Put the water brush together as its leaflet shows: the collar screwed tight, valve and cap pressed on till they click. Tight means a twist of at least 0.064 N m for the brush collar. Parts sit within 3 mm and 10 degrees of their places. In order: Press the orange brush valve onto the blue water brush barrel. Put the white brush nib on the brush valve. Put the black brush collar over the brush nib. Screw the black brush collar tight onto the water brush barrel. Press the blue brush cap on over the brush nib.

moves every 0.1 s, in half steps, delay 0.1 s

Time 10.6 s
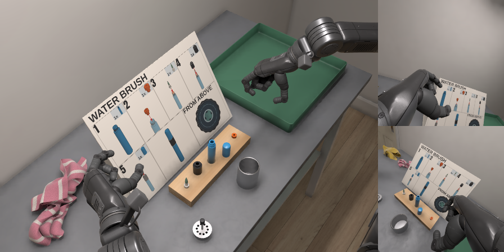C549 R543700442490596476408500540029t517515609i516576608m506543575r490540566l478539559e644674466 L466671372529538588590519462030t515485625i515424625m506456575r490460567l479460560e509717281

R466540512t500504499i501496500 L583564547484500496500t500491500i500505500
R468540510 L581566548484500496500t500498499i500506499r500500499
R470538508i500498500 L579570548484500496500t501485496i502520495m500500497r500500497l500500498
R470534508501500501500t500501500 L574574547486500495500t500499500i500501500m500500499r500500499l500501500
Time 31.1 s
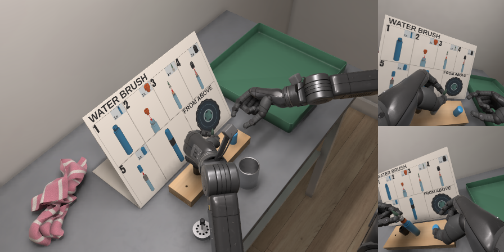C549 R532723446434557452441500581022t515521624i515573625m506543574r490540566l479539559e656695456 L510714423540557572588500452000t515462624i516444625m506455563r490457556l478458551e523728309

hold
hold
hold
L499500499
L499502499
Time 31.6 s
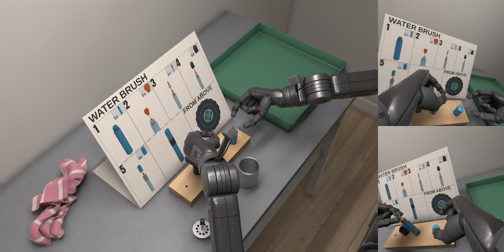C549 R532723446434557452441500581022t515521624i515573625m506543574r490540566l479539559e656695456 L510714423540557572588500452000t515462624i516444625m506455563r490457556l478458551e523728309

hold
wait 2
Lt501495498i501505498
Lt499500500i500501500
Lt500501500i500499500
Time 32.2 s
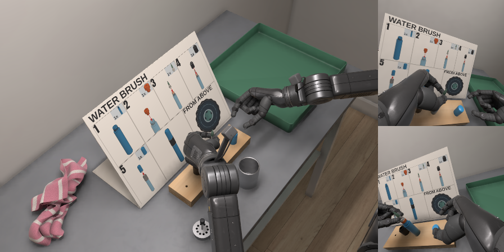C549 R532723446434557452441500581022t515521624i515573625m506543574r490540566l479539559e656695456 L510715423540557572588500452000t515462624i516444625m506455563r490457556l478458551e523728308

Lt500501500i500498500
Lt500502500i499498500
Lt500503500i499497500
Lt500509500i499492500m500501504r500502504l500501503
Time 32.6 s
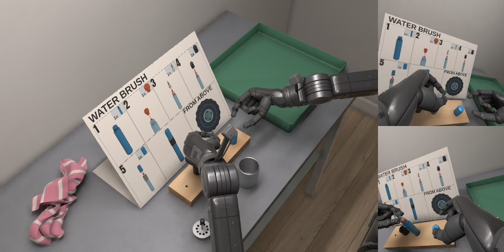C549 R532723446434557452441500581022t515521624i515573625m506543574r490540566l479539559e656695456 L510715423540557572588500452002t515464624i516441625m506455563r490457556l478458551e523728308

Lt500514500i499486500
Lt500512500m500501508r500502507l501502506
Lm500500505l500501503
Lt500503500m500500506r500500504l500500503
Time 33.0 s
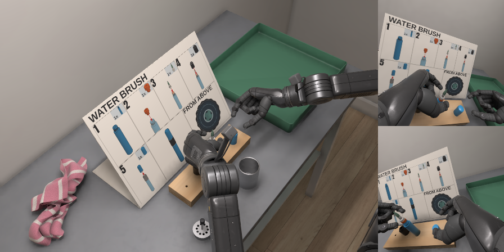C549 R532723446434557452441500581022t515521624i515573625m506543574r490540566l479539559e656695456 L510715423540557572588500452022t515478624i515427625m507456570r490459562l478460556e523728308

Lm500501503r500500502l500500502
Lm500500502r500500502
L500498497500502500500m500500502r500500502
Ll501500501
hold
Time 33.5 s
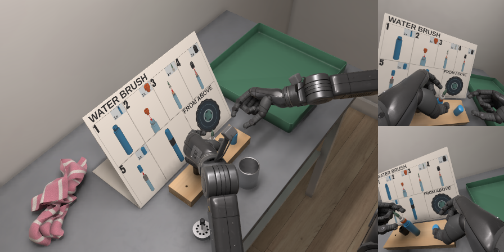C549 R532723446434557452441500581022t515521624i515573625m506543574r490540566l479539559e656695456 L510715423540557572587500451023t515480624i515427625m507457574r490459566l478460558e523728308

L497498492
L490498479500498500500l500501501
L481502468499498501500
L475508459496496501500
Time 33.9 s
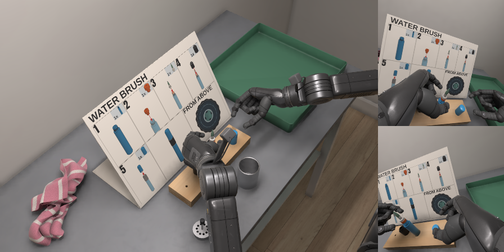C549 R532723446434557452441500581022t515521624i515573625m506543574r490540566l479539559e656695456 L508715420539558572588500452023t515480624i515427625m507457574r490459566l479461560e522728306

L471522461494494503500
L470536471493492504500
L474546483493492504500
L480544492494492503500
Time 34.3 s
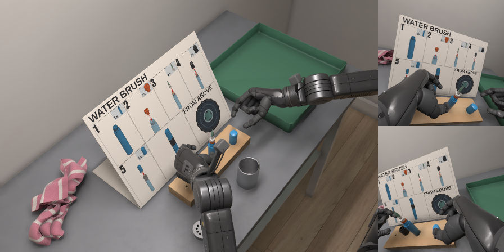C549 R531723446434557452441500581022t515521624i515573625m506543574r490540566l479539559e656695456 L503720414535561571590500456023t515480624i515427625m507457574r490459566l478461560e522729301

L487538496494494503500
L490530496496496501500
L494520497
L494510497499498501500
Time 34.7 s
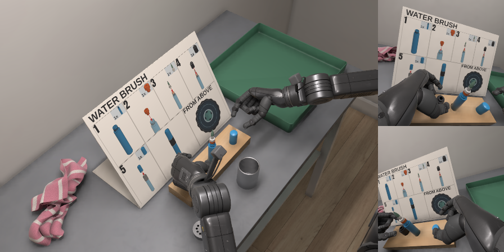C549 R532723446434557452441500581022t515521624i515573625m506543574r490540566l479539559e656695456 L501728413532564570591500459023t515480624i515426625m507457574r490459566l478461560e524730299

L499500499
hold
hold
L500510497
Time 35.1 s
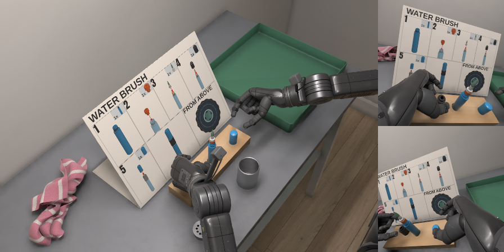C549 R532723446434557452441500581022t515521624i515573625m506543574r490540566l479539559e656695456 L500728414531565570591500459023t515480624i515426625m507457574r490459566l478461560e525730299

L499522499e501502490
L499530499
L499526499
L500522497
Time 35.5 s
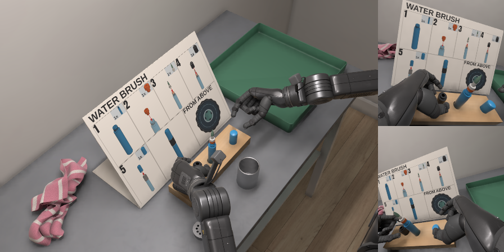C549 R532723446434557452441500581022t515521624i515573625m506543574r490540566l479539559e656695456 L500733414531564570591500459023t515480624i515426625m507457574r490459566l478461560e525731297

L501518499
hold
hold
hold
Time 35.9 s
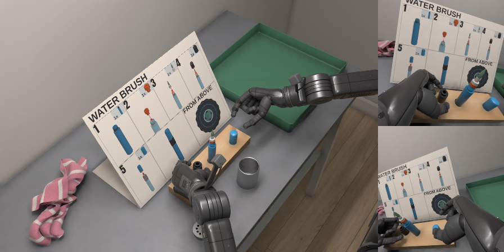C549 R532723446434557452441500581022t515521624i515573625m506543574r490540566l479539559e656695456 L500736414531565570591500459023t515480624i515426625m507457574r490459566l478461560e526732297

Lt500497500i500502500
Lt500495500i500505500
hold
Lt500496500i500505500
Lt500496500i500505500
Li500505500
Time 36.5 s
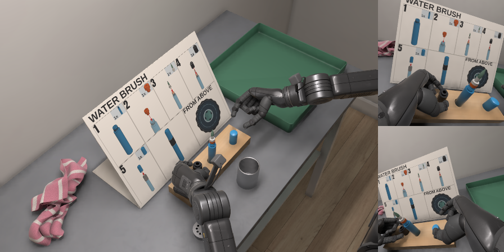C549 R532723446434557452441500581022t515521624i515573625m506543574r490540566l479539559e656695456 L500736414531565570591500459015t515474624i515432625m507457574r490459566l478461560e526732297

Lt500496500i500505500
Lt500499500i500503500
Lt500493498i501507498m500500499r500500499l501500499
Lt501485496i502515495m500500497r500500497l501500497
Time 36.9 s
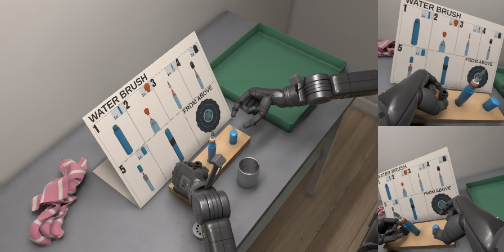C549 R532723446434557452441500581022t515521624i515573625m506543574r490540566l479539559e656695456 L500736414531565570591500459012t515472625i515435626m507457574r490459566l478461560e526731297

Lt502479493i503520492
L500488497m500500497r500500497l501500497
L500472497t502479493i503520493m500500497r500500497l501499497
L499452499m500500497
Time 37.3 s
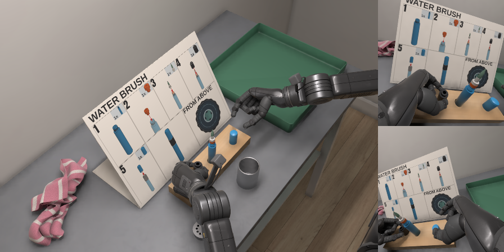C549 R532723446434557452441500581022t515521624i515573625m506543574r490540566l479539559e656695456 L501735414531565570591500459009t515470624i515437625m507457571r490460562l479461556e526731297

L499438499m500500497r500500497l500500498
L499422499m500500497l500500498
L499408499m500500497r500499497l500500498
L501400499e461470535
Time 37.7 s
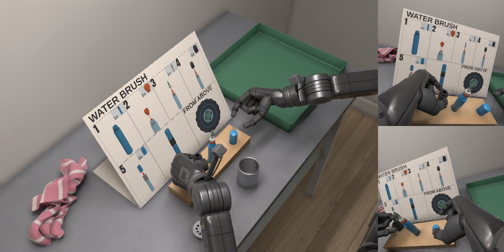C549 R532723446434557452441500581022t515521624i515573625m506543574r490540566l479539559e656695456 L500722414531565570591500459009t515470624i515437625m507457567r490460559l479460553e521728302

L504400501t503480494m500500497r500499498l500499499e461466540
L514408511e468466550
L524422521e477470556
L534448531t503480493m500499499r499499499l500499499e481472548
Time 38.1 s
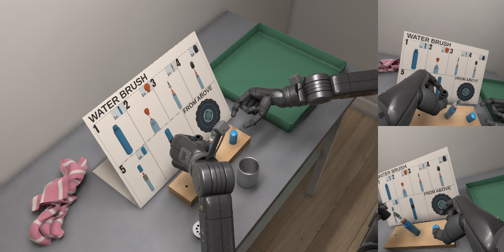C549 R531723446434557452441500581022t515521624i515573625m506543574r490540566l479539559e656695456 L501705415531564570591500459009t515470624i515437625m507456564r490459557l479460552e516723308

L539474535e482474536
L536492532e481476520
L526498522e480478512
L514500511e486486503
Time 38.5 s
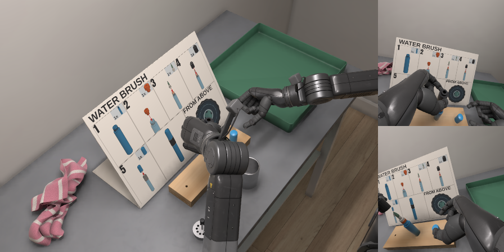C549 R532723446434557452441500581022t515521624i515573625m506543574r490540566l479539559e656695456 L509699422531565570591500459009t515470624i515436625m507456563r490458556l478459551e511717316

hold
hold
hold
L500508497
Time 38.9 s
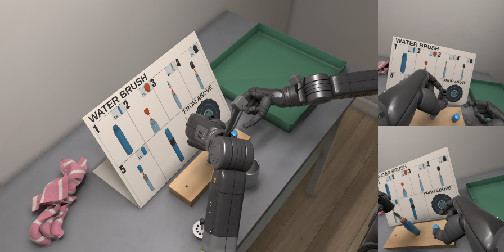C549 R531723446434557452441500581022t515521624i515573625m506543574r490540566l479539559e656695456 L510699423531565570591500459009t515470624i515436625m507456563r490458556l478459551e510716316

L500518497
L501526499
L501528499501500499500
L500530497
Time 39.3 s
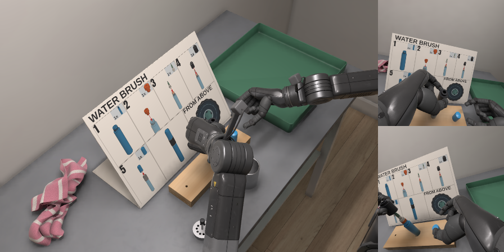C549 R531723446434557452441500581022t515521624i515573625m506543574r490540566l479539559e656695456 L511703423531565570591500459009t515470624i515436625m507456563r490458556l478459551e512718315

L499528496
L500524497
L500520497
hold
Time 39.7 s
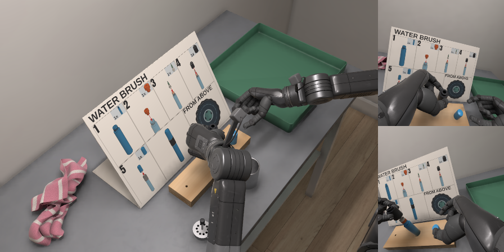C549 R531723446434557452441500581022t515521624i515573625m506543574r490540566l479539559e656695456 L511708423531564570591500459009t515470624i515436625m507456563r490458556l478459551e514720312

L499502499
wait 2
L500498497
hold
L500502497500500503500
L499504499
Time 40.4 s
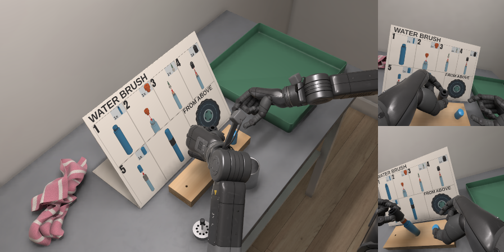C549 R532723446434557452441500581022t515521624i515573625m506543574r490540566l479539559e656695456 L510710423531564570591500459009t515470624i515436625m507456563r490458556l478459551e514721312

L499506499
L500506497
L500506497
L500506497
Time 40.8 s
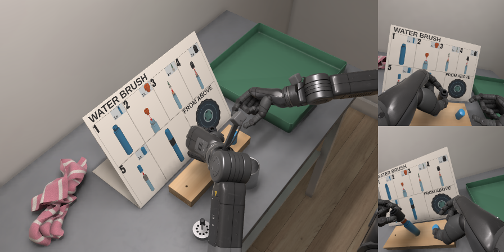C549 R532723446434557452441500581022t515521624i515573625m506543574r490540566l479539559e656695456 L510711423530565570591501459009t515470624i515436625m507456563r490458556l478459551e515722311

L500506497
L500508497
L500506497
L501504499
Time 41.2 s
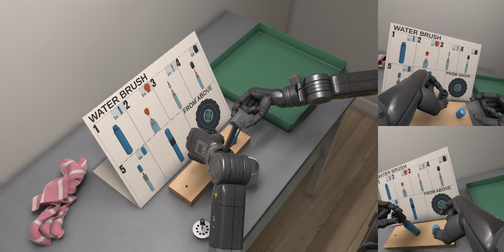C549 R532723446434557452441500581022t515521624i515573625m506543574r490540566l479539559e656695456 L510713423531565570591501459009t515470624i515436625m507456563r490458556l478459551e515722310

hold
L499500499
hold
hold
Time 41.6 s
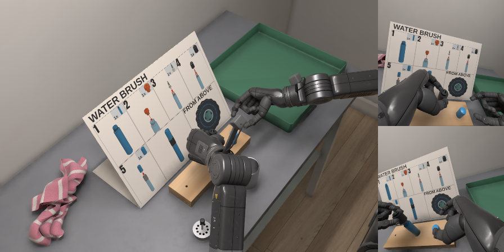C549 R532723446434557452441500581022t515521624i515573625m506543574r490540566l479539559e656695456 L510713423531565570591501459009t515470624i515436625m507456563r490458556l478459551e516723310

L500498497
hold
L501500499
L501504499t501481494r500499499
L500506497
L500508497
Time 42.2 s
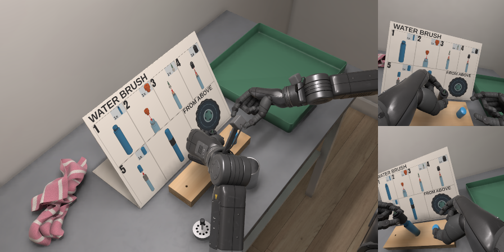C549 R532723446434557452441500581022t515521624i515573625m506543574r490540566l479539559e656695456 L510714423530565570591501459009t515470624i515436625m507456563r490458556l478459551e516723310

L500508497
L500508497
L499506499
L499506499
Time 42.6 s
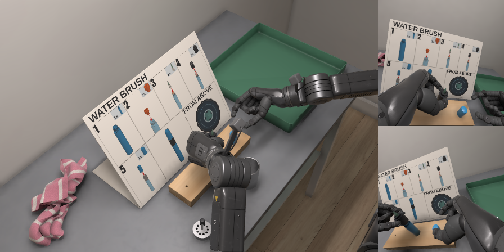C549 R532723446434557452441500581022t515521624i515573625m506543574r490540566l479539559e656695456 L510716423530565570591501459009t515470624i515437625m507456563r490457556l478459551e516723309

L499506499
L500502497
hold
hold
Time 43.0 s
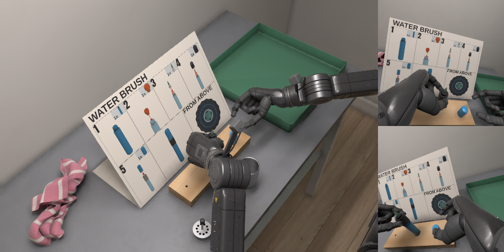C549 R532723446434557452441500581022t515521624i515573625m506543574r490540566l479539559e656695456 L510717423530564570591501459009t515470624i515437625m507456563r490457556l478459551e517724309

hold
Rt500499500i500502500m500500501
Rt500492502i501506501m499500511
Rt500484502i503520502m498514535
Rt500474500i507526500m497544547
Rt501479498i505519498m499557536
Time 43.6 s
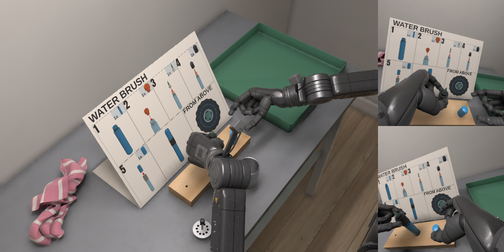C549 R532723446434557452441500581044t515509626i517588628m505549600r490540566l479539559e656695456 L510717423530564570591501459009t515470624i515437625m507456563r490457556l478459551e517724309

Rt500484497i505513497m502548515
Rt500492498m503522502
Ri502504499m502509500
hold
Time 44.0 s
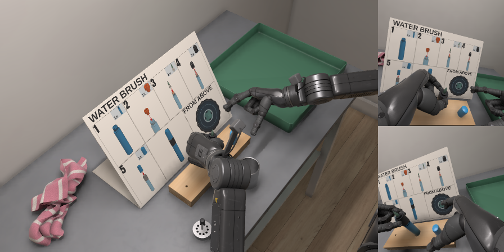C549 R532723446434557452441500581096t515489623i523606624m506604626r490540566l479539559e656695456 L510717423530564570591501459009t515470624i515437625m507456563r490457556l478459551e517724309

R491496494506494494500t500507501i500495501m500495499 Lt501490497i502511497
R477490486515482481500t500511501i500489501m500489499 Lt499500500i500501500
R464484482522470471500t500513501i500488501m500489500 Lt500501500i500499500
R460482478526464467500t500512500i500489500m500488500 Lt500501500i500498500
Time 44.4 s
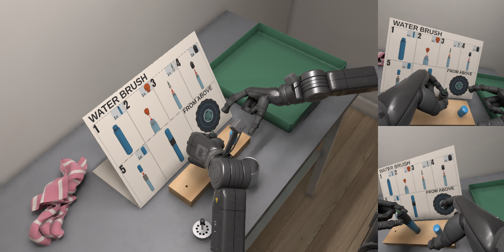C549 R529722445442565451435500576085t515497624i523597626m506597625r490540566l479539559e653694458 L510717423530564570591501459011t515471624i515436625m507456563r490457556l478459551e517724309

R459484477526464464500t500512500i500489500m500488500 L499510499503502497500t500502500i500498500
R459484474528464466500t500512500i500489500m500488500 L500526497508506494500t500502500i500498500e505508474
R460482472528464466500t500513500i500489500m500488500 L499544496515508493500t500506500i500494500m500501504r500501504l500500502e509514462
R460482472528464466500t500511500i500489500m500488500 L497554494518510490500m500500506l500501503
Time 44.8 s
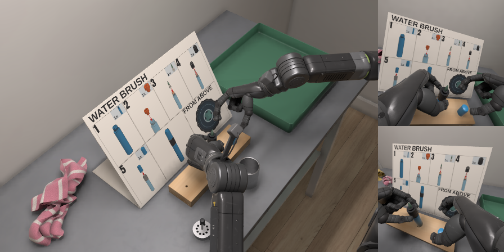C549 R522720440471584454419504559056t515512625i523583626m506583625r490540566l479539559e636690463 L510720423534561571590500457015t515474624i515433625m507456563r490457556l478459551e517725307

R460484469528464466500t500501500i500499500m500499500 L497552494518510490500m499500506r500502507l501502506
R463486469526464467500t500506499i500497499m500497499r500500498l500501498 L496542496515508493500m499500506
R464486465528464466500t500502500i500496500m500498500r500500501l500500501e391462489 L499528496510504496500m499501505r500499503l500500503
R467488462528464466500t500502500i500497500m500497500r500500501l500500501 Lr500500502l500500502
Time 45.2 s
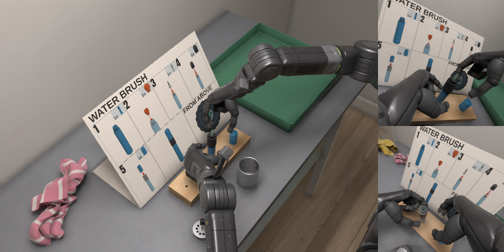C549 R515718435506595469409518536039t515521624i523575625m506575625r490540565l479539559e609684462 L510730423542551575588500452022t515478624i515427626m506457572r490459563l479460557e520728299

R470490459526466470500 L501502496501500499500m500500502r500500502l500500502
R477494458522472474500t500502500i500499500m500499500
R484496459515482481500t499500500 Lr500501501
R490496462t499500500 Lr500501501
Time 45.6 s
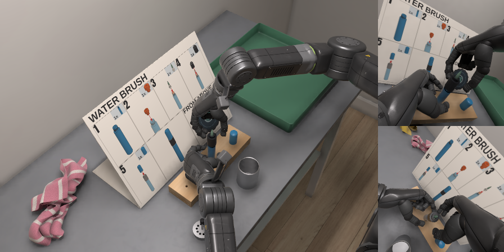C549 R511717428527595486407529523037t515521624i523574625m506573625r490540566l479539560e595679459 L510731423542550576588500452022t515478624i515427626m506457574r490459565l478460559e520728298

R495498473501484499500t500499500
R498498484500464500500
R498498493500436500500
R500498494499414501500
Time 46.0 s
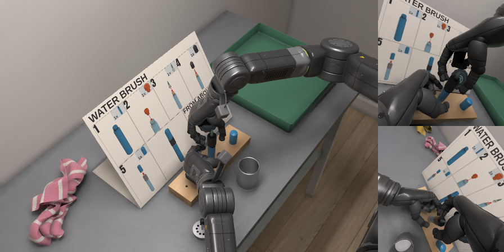C549 R510717424531595493405532507037t515521624i523573625m506573625r490540566l479539560e590678456 L510731423542550576588500452022t515478624i515427626m506457574r490460566l478460559e520728298

R501498493499402501500
R503498491499396501500
R504496493500394500500
R504496493500394500500e469488481
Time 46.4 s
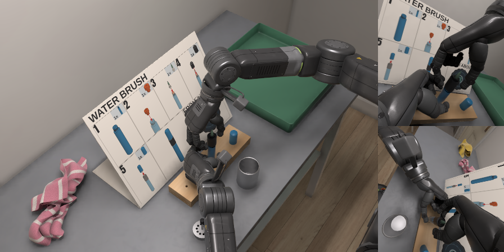C549 R510717424529595513421531446037t515521624i523573625m506573625r490540566l479539560e587678454 L510731423542550576588500452022t515478624i515427626m506457574r490460566l478460559e520728298

R506498494500394500500e467486479
R506498494500394500500e464486476
R506498497500394500500e466488475
R507498498500394500500
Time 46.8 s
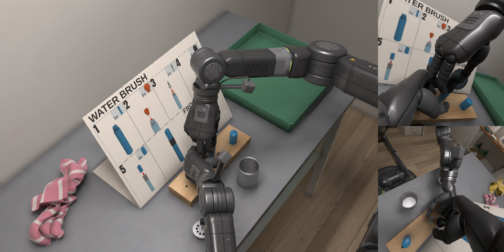C549 R510717424513595529476531408037t515521624i523573625m506573625r490540566l479539560e581676450 L510731423542550576588500452022t515478624i515427626m506457574r490460566l478460559e520728298

R507498498500394500500
R507498498500394500500e470476479
R507496498500394500500e479458488
R507498501500394500500e484442493
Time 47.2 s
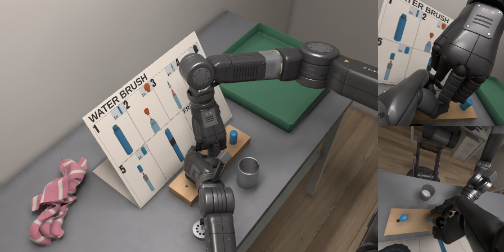C549 R510717424488595530550531419037t515521624i523573625m506573625r490540566l479539560e573671445 L510731423542550576588500452022t515478624i515427626m506457574r490460566l478460559e520728298

R507498504500402500500e484446493
R506498503499418499500e491454494
R504498501499444499500e491466494
R503498500500472500500
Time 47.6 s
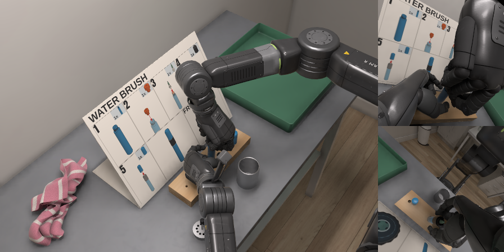C549 R511717424475595519584531456037t515521624i523573625m506573625r490540566l479539560e572663445 L510731423542550576588500452022t515478624i515427626m506457574r490460566l478460559e520728298

hold
hold
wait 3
R503498500 L504498501
hold
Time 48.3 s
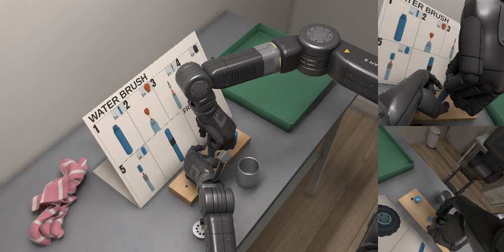C549 R511717424474595518587531462037t515521624i523573625m506573625r490540566l479539560e572661445 L510731423542550576588500452022t515478624i515427626m506457574r490460566l478460559e520728298

hold
hold
R503496500t500503500i500497500m500498500 L500498500t500498500i500503500
R501496501500502500500t500505500i500495500m500495500 Lt500496500i500505500
R500496500500504500500t500505500i500495500 L499496499t500496500i500505500
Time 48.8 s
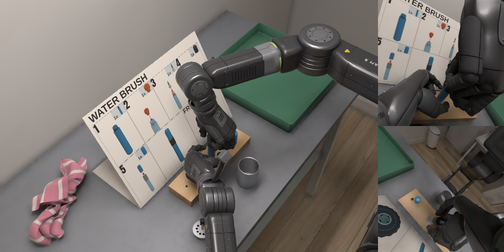C549 R511717424474595518587531462035t515522624i523571625m506572625r490540566l479539560e572661445 L510731423542550576588500452020t515477624i515429626m506457574r490460566l478460559e520728299

Rt500505500i500495500m500495500 Lt500496500i500506500
R501498499500502500500t500504500i500495500m500495500 Lt500497500i500506500
R501498499500502500500t500504500i500495500m500495500 Lt500497500i500506500
R503498500500504500500t500504500i500494500m500495500 L503498500t500497500i500506500
